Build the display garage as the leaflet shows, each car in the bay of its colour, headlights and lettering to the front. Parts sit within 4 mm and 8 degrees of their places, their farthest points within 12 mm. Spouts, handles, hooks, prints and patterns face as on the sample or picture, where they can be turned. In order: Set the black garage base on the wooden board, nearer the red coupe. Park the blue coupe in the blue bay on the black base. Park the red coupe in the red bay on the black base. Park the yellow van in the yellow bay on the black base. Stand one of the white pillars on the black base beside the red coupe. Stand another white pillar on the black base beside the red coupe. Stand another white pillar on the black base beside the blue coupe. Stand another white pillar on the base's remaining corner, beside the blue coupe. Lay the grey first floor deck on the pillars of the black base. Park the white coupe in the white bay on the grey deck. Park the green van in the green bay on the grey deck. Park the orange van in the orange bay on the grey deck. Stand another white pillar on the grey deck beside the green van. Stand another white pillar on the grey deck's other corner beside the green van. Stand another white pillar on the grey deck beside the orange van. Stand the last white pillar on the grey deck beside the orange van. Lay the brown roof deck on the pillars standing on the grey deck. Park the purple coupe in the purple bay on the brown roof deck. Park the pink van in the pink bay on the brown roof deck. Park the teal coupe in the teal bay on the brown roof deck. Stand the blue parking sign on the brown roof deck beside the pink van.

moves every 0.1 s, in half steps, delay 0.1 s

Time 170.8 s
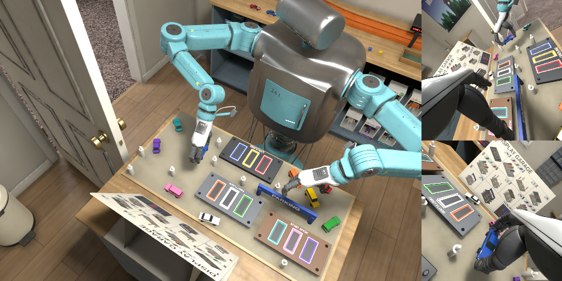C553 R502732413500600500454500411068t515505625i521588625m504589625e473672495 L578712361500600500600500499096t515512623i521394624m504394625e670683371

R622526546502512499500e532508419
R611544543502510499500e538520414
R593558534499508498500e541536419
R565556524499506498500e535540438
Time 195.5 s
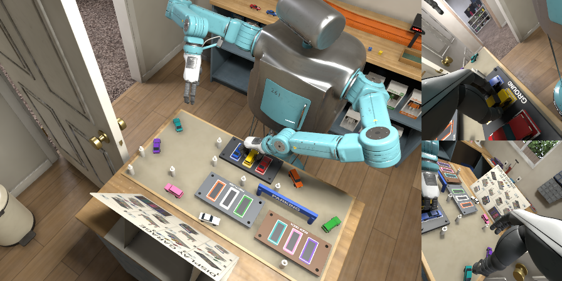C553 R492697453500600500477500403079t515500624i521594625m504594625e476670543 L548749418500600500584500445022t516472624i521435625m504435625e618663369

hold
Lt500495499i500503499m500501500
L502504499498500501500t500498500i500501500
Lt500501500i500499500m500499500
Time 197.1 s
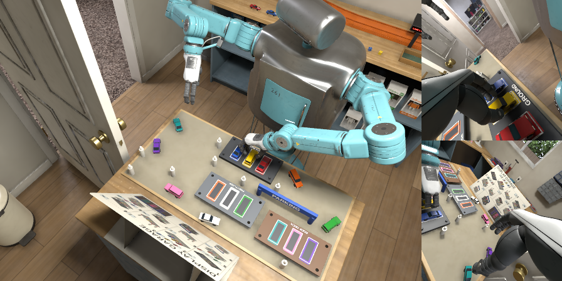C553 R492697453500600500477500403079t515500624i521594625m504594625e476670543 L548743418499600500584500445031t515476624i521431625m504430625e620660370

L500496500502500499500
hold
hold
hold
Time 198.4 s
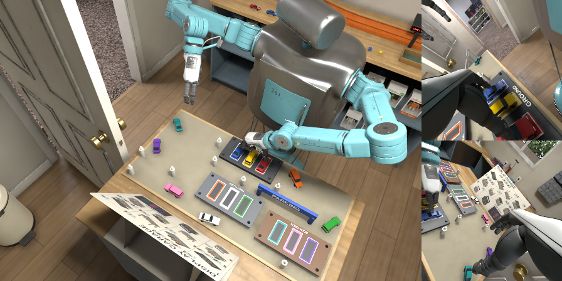C553 R492697453500600500477500403079t515500624i521594625m504594625e476670543 L548742418500600500584500445070t515511623i516397625m506456577e621659370

L495492491t500493501i500510501
L489482476500498500500t500488501i500512501
L479472448500496500500t500486500i500513500
L467466422499494498500t499488500i499513500
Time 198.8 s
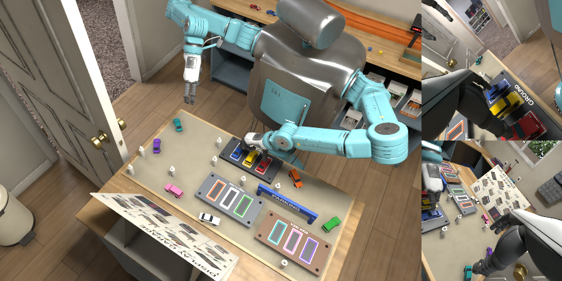C553 R492697453500600500477500403079t515500624i521594625m504594625e476670543 L547740416500600500584500446059t516505624i516405625m506457574e622660369

L462474407500492500500t499488500i499513500
L462488407500492500500t500486500i500513500e502530492
L471498425500494500500t500488500i500512500e495522496
L481500451t500490500i500512500
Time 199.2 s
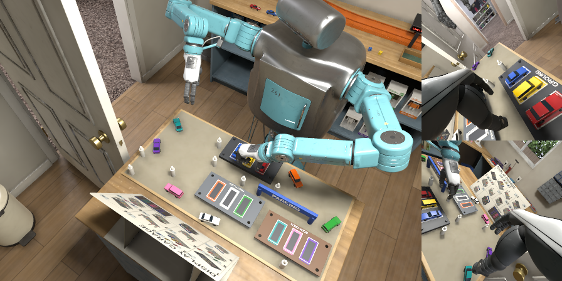C553 R492697453500600500477500403079t515500624i521594625m504594625e476670543 L538735396500600501587500451032t515486624i515423625m506457574e625666367

L489502476498498501500t500491500i500510500
Lt500491500i500505500
Lt500501500
Lt501497499i501506499m500500499
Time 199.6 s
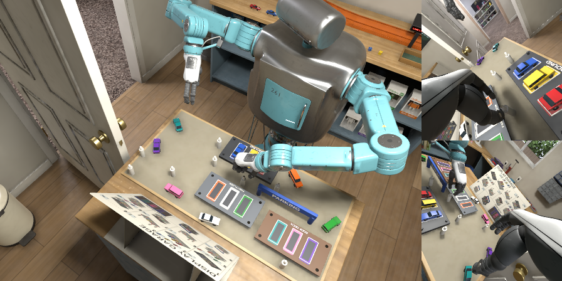C553 R492697453500600500477500403079t515500624i521594625m504594625e476670543 L536735391500600500588500452017t515477624i515434625m506457574e624668367

Lt500497500i500502500m500499500
hold
Lt500496500m500500501
L502506499i500502499m500501500
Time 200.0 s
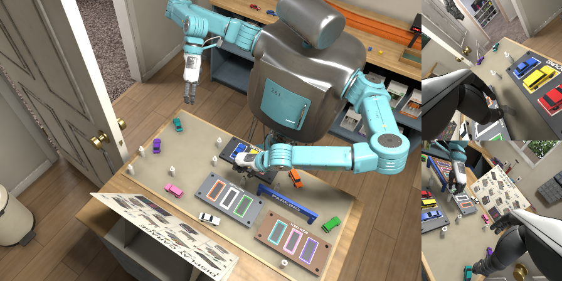C553 R492697453500600500477500403079t515500624i521594625m504594625e476670543 L537735391500600500588500452013t515474624i515436625m506456574e624667367

L504524498i500499500m500501500
L504540498i500499500m499500500
L502538499m500499500
L500526500
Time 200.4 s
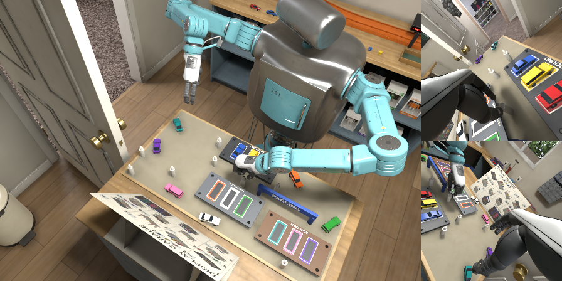C553 R492697453500600500477500403079t515500624i521594625m504594625e476670543 L537739391500600500588500452010t515471624i516436625m506457574e624670366

L500512500
hold
hold
Lt500497500i500503500
L499500498t500496500i500504500
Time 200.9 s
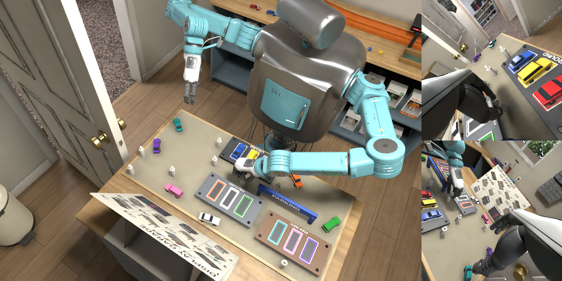C553 R492697453500600500477500403079t515500624i521594625m504594625e476670543 L537743391500600500588500452011t515471624i516435625m506456574e624672366

Li500504500
Lt499497500i500504500
Lt499497500i500504500
Lt500497500i501504500
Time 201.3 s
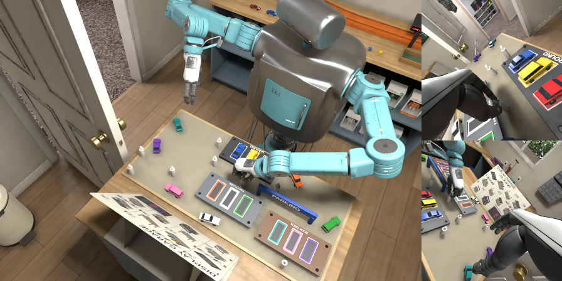C553 R492697453500600500477500403079t515500624i521594625m504594625e476670543 L537743391500600500588500452004t515467624i516440625m506456574e624672366

Lt500496500
Lt500499500i500501500
Lt500497499i500505498m500500499
Lt501496499m500500497
Lt501495498i501506498
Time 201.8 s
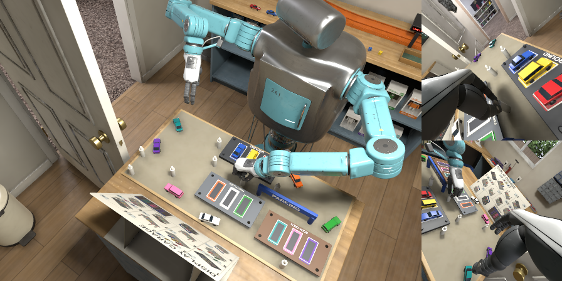C553 R492697453500600500477500403079t515500624i521594625m504594625e476670543 L537743391500600500588500452000t515465624i516443625m506456574e624672366

L500498500m500500497
L500494500m500500497
L500486500t500496499m500500497
L500484500m500500497
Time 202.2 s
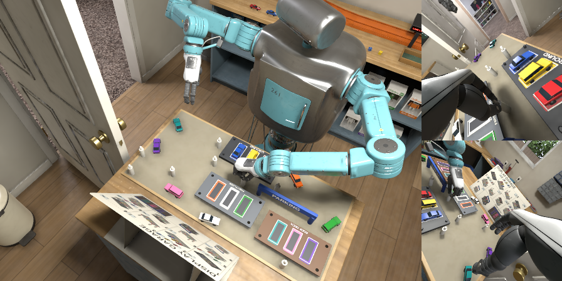C553 R492697453500600500477500403079t515500624i521594625m504594625e476670543 L537742391500600500588500452000t515465624i516444625m507456570e624672366

L500490500
hold
L500500500
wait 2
L508494502
L521484505e518484499
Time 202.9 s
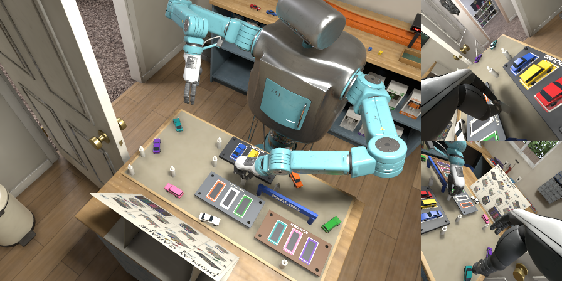C553 R492697453500600500477500403079t515500624i521594625m504594625e476670543 L537740391500600500588500452000t515465624i516444625m507456568e624671366

L547470507501504502500e546476498
L571456510502506504500
L587460515502508504500
L593474516503508501500
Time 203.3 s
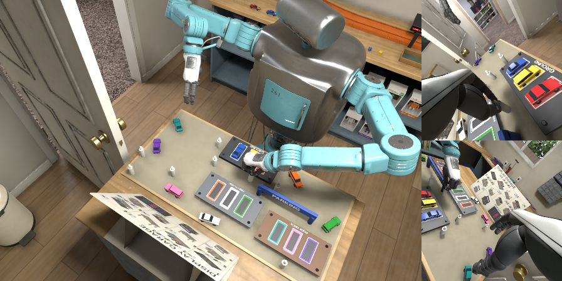C553 R492697453500600500477500403079t515500624i521594625m504594625e476670543 L546734392498600500586502450000t515465624i516444625m507456568e634667366

L575488512503508501500
L552496508
L527506504
L510512502
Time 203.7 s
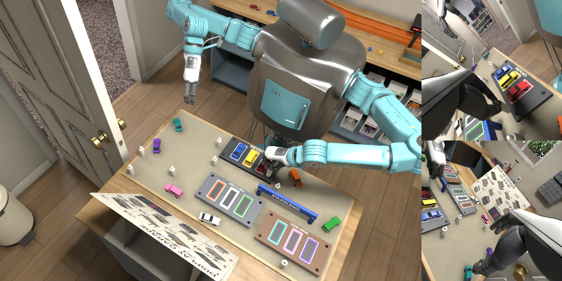C553 R492697453500600500477500403079t515500624i521594625m504594625e476670543 L562731395497600501584504446000t515465624i516444625m507456567e651668366

L501512502
L500506500
hold
hold
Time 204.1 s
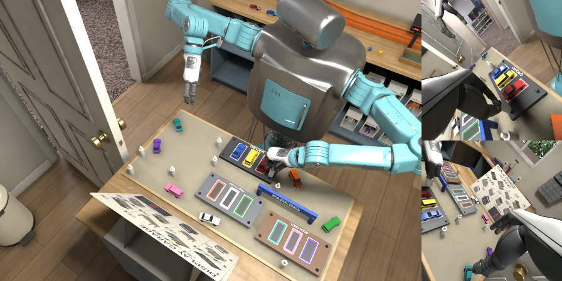C553 R492697453500600500477500403079t515500624i521594625m504594625e476670543 L563733395497600502584503446000t515465624i516444625m507456567e651669366

L497508499500502500500
L496518500499502498500
L496518500e486498499
L499512498
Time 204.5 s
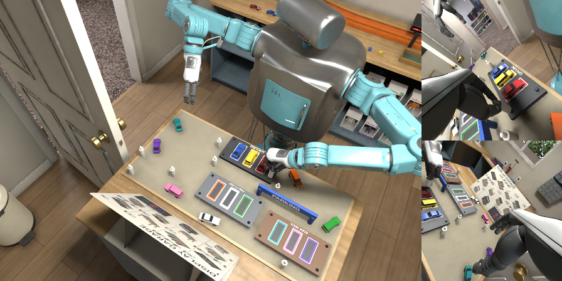C553 R492697453500600500477500403079t515500624i521594625m504594625e476670543 L562734395498600502583503445000t515465624i516444625m507456567e650669366

L500508500
L500510500
L500512500
L500516500
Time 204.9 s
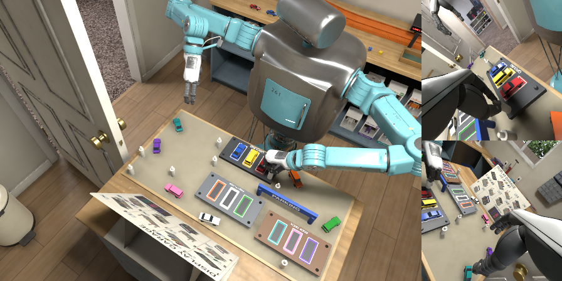C553 R492697453500600500477500403079t515500624i521594625m504594625e476670543 L562737395498600501583502445000t515465624i516444625m507456567e649669366

L501520502
L500524500
L500524500
L500524500
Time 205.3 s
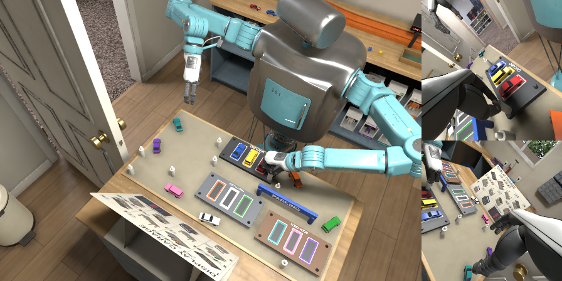C553 R492697453500600500477500403079t515500624i521594625m504594625e476670543 L562739395498600501583503445000t515465624i516445625m507456567e648670365

L501526502
L503524501
L504514498
L504506498
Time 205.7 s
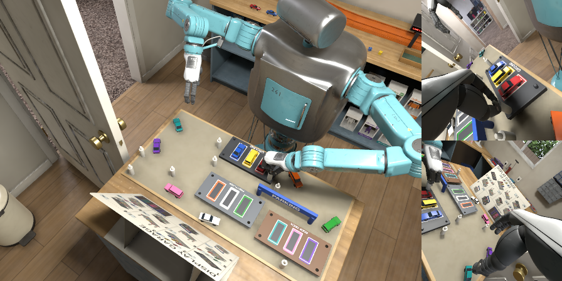C553 R492697453500600500477500403079t515500624i521594625m504594625e476670543 L562739395497600501584503445000t515465624i516446624m507456567e648671365

L502504499
hold
hold
hold
L502504499t501497499i501503499m500500499
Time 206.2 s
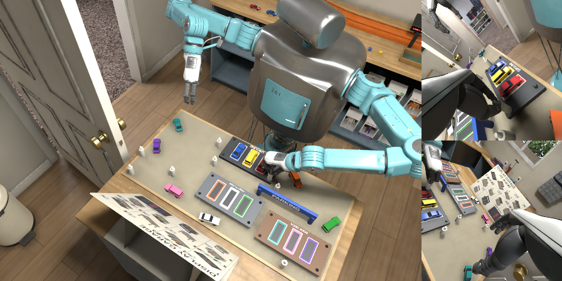C553 R492697453500600500477500403079t515500624i521594625m504594625e476670543 L562739395498600501583502445000t515465624i516445625m507456567e649671365

Lt500499500i500501500
L500502500t500501500i500499500m500500501
Lt500502500m500500501
Lt500502500i500498500
Lt500503500i499497500
Lt500505500i499495500
Lt500505500i499495500
L500502500t500505500i500497500
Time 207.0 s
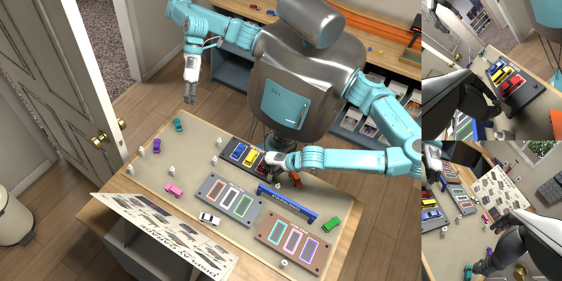C553 R492697453500600500477500403079t515500624i521594625m504594625e476670543 L562739395498600501583502445005t514468624i516442625m507456568e649671365

L500496500t500501500i500497500m500500502
L500488500i500497501
L500476500m500500502
L502462499m500500502e509478504
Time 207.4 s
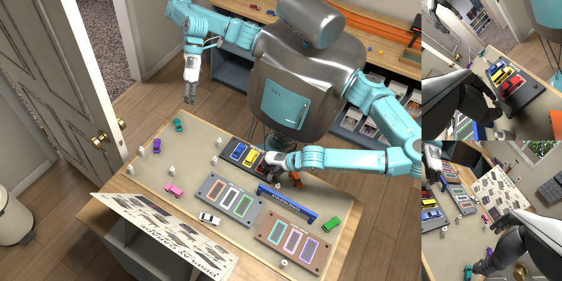C553 R492697453500600500477500403079t515500624i521594625m504594625e476670543 L562738395498600501583502445010t514472624i516437625m507456569e649670365

L504458491500498500500t501500501m500500502
L511468474499494498500m500500502
L519488458499492498500i499499500m499500502
L523508449499490498500
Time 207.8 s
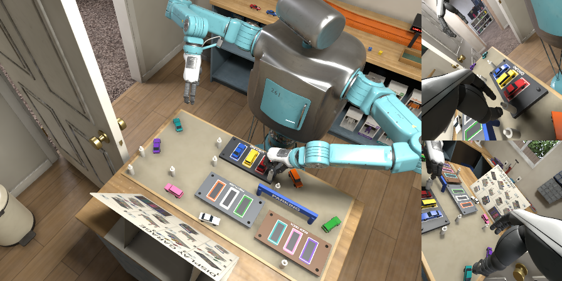C553 R492697453500600500477500403079t515500624i521594625m504594625e476670543 L563731392498600501584502446011t515471624i516436626m507456572e652667367

L521520455498492496500m500500502
L513524473498494496500
L505520488m500501501
L501510497
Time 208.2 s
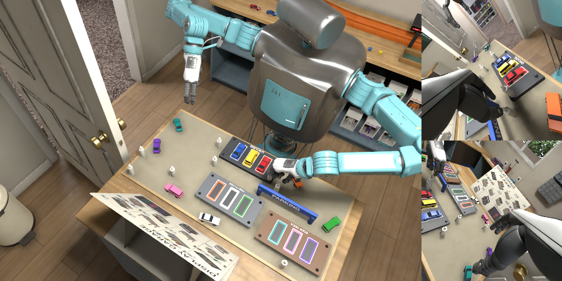C553 R492697453500600500477500403079t515500624i521594625m504594625e476670543 L567734384500600500587500451011t515471625i515435626m506456574e656670367

hold
hold
L500522500
L502540499501500502500
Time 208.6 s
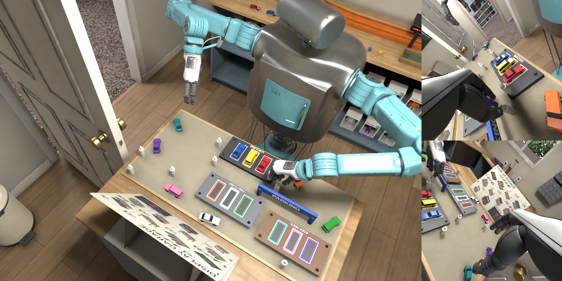C553 R492697453500600500477500403079t515500624i521594625m504594625e476670543 L567735383500600500588500452011t515471625i515435626m506457574e656670367

L502542499e496510497
L502530499e495504498
L500516500e495504498
hold
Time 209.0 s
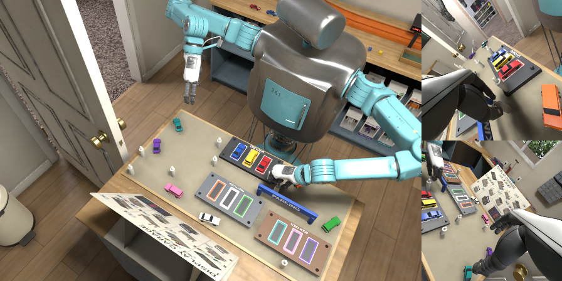C553 R492697453500600500477500403079t515500624i521594625m504594625e476670543 L568742383500600500588501452011t515471625i515435626m506457574e655673366

hold
hold
hold
Lt500494500i501506500
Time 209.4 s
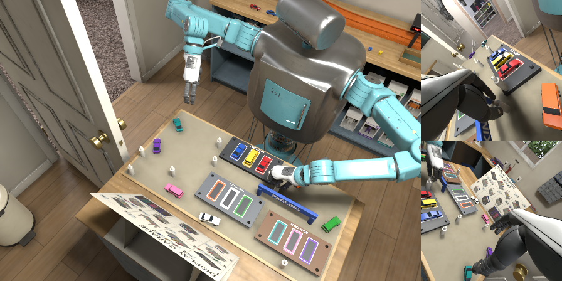C553 R492697453500600500477500403079t515500624i521594625m504594625e476671543 L568743383500600500588500452011t515471625i515435626m506457574e655673366

hold
Lt500494500i501506500
Li501505500
Lt500496498i500505498m500500499
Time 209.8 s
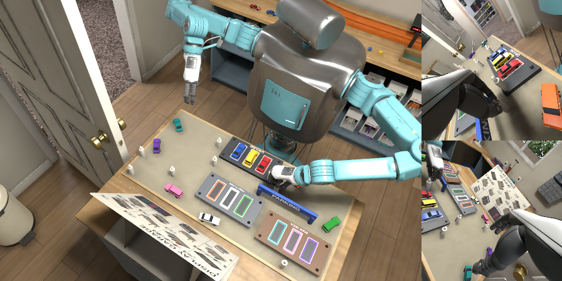C553 R492697453500600500477500403079t515500624i521594625m504594625e476671543 L567743383500600500588500452004t515467625i516440626m506457574e655673366

Lt500495498i500506498m500500497
L500500500t500492498i500506498
L500496500t500494499i501505499m500500497
L500492500m500500497
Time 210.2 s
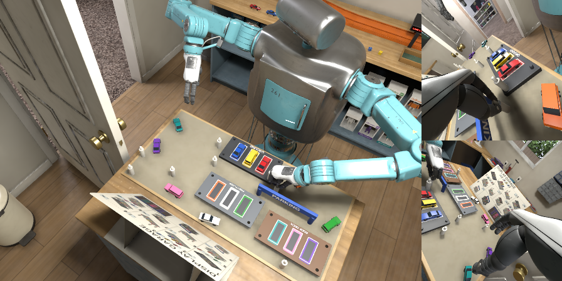C553 R492697453500600500477500403079t515500624i521594625m504594625e476671543 L567743383500600500588500452000t515464624i516443625m506457571e655673366

L500486500m500500497
L500486500m500500497
hold
hold
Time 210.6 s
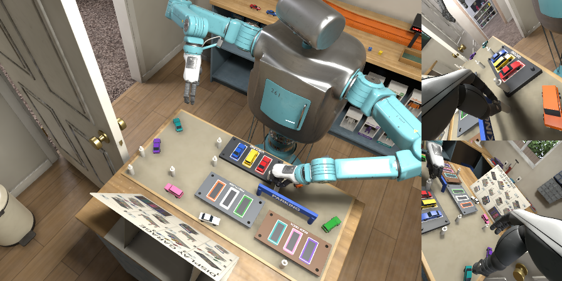C553 R492697453500600500477500403079t515500624i521594625m504594625e476671543 L568740383500600500588500452000t515464624i516444625m506456568e656672366

hold
L500490500
L500478504500502500500
L505462518500510500500
L508456536500520500500
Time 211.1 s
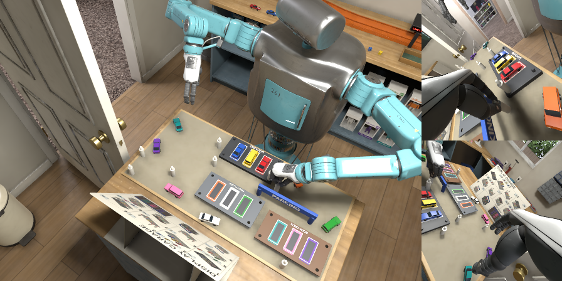C553 R492697453500600500477500403079t515500624i521594625m504594625e476671543 L568738383500600500587500451000t515464624i516444625m506456567e656672367

L514466565501538502500
L520480589502552504500e487494498
L524492600504558503500e475498495
L522498597503556501500e467498493
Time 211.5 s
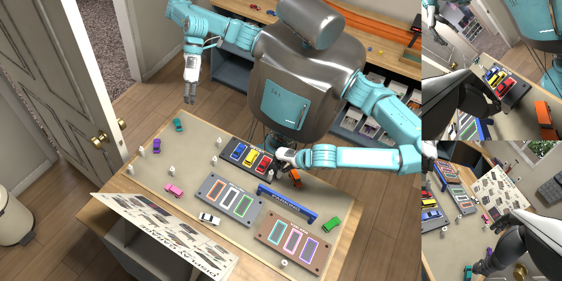C553 R492697453500600500477500403079t515500624i521594625m504594625e476671543 L571731399498600501569502427000t515464624i516444625m506456567e654670367

L516502577503544501500t501495499m500499499
L511504551503530501500
L506508524502514499500
L502512508502504499500
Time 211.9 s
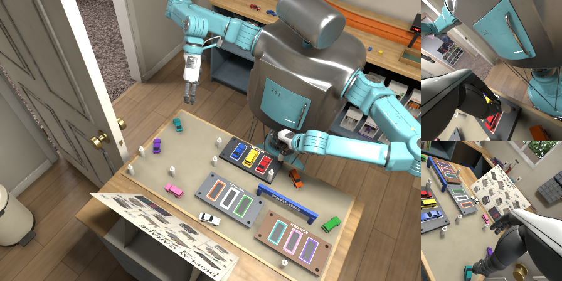C553 R492697453500600500477500403079t515500624i521594625m504594625e476670543 L574731412498600503546503412000t515464624i516444625m506456567e650670366

L501510502
hold
hold
hold
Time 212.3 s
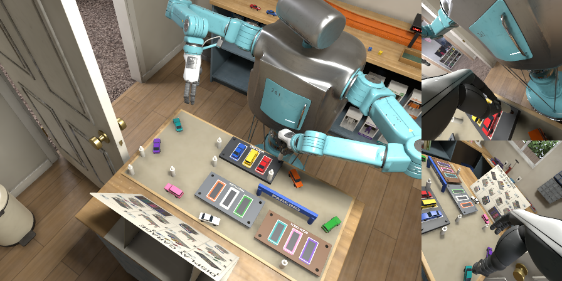C553 R492697453500600500477500403079t515500624i521594625m504594625e476670543 L575733414498600503545504411000t515464624i516444625m506455567e649671365

L497510499497500499500
L496518497496500497500
L497516499
L498510501
L500508500
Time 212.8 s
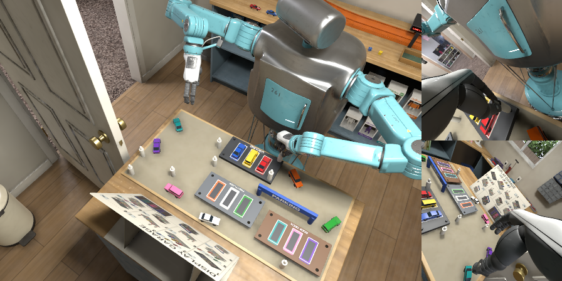C553 R492697453500600500477500403079t515500624i521594625m504594625e476670543 L574736413499600502545502411000t515464624i516444625m506455567e647672365

L500510500
L500516500
L500516500
L500520500t502495499
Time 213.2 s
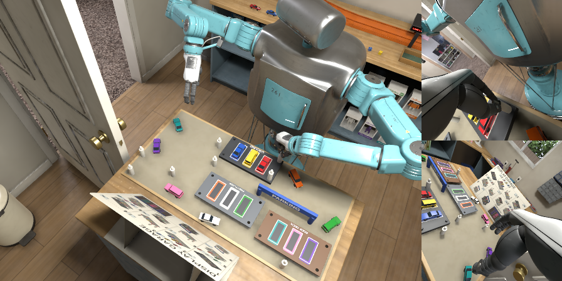C553 R492697453500600500477500403079t515500624i521594625m504594625e476670543 L574737413499600502545502411000t515464624i516444625m506455567e647672365

L500522500
L500524500
L502526499t500495499i500505499e495506498
L502528499e495504498
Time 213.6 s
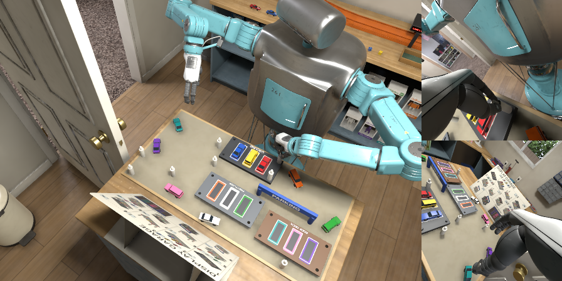C553 R492697453500600500477500403079t515500624i521594625m504594625e476670543 L574739414499600502545502411000t515464624i516444625m506455567e646673365

L502526499
L501518497
L503508496
L501506497
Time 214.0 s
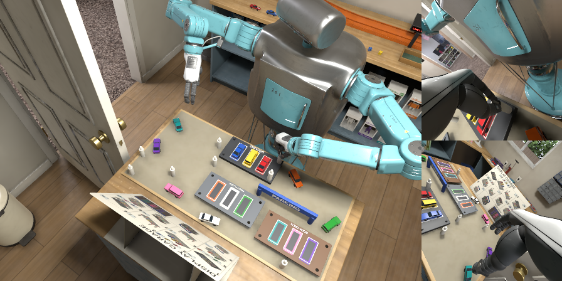C553 R492697453500600500477500403079t515500624i521594625m504594625e476670543 L574739414499600502545502411000t515464625i516444625m506455567e646672365

hold
Lt501496499i501504499
Li500503499m500501501
Lt500497499i500502499
L502512499t500498499m500501502
L500518500m500500502
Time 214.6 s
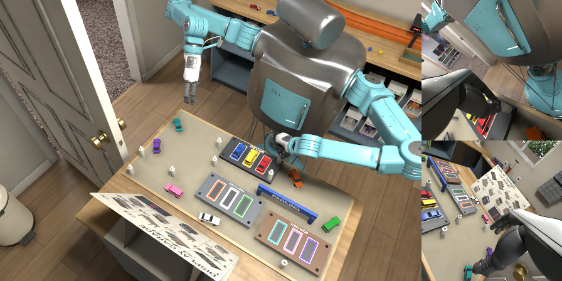C553 R492697453500600500477500403079t515500624i521594625m504594625e476670543 L574739414499600502545502411000t515464625i516444625m506456567e646673365

L500524500t501495499i501504499m500500501
L500530500m500500499
L502534499
Lm500500498
